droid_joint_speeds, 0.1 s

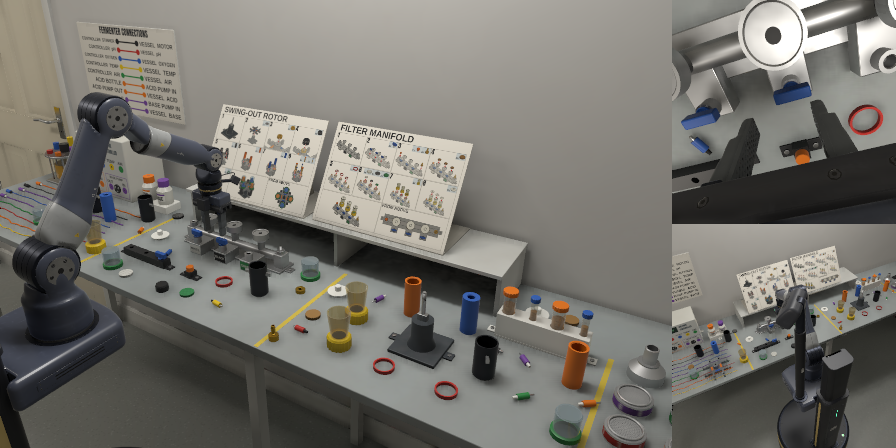R joints 4 40 78 0 62 -4, 553 -35 109, 0 0 -100, 0 -100 0, 52. Torso joints 511. Base. Camera -536 -1184 853, 75 50 -43, 55 -84 -1

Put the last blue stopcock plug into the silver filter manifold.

[-0.34, -0.41, 0.57, 0.00, -0.15, 0.34, 0.53, 0.000, 0.000, 0.000, 0.00]
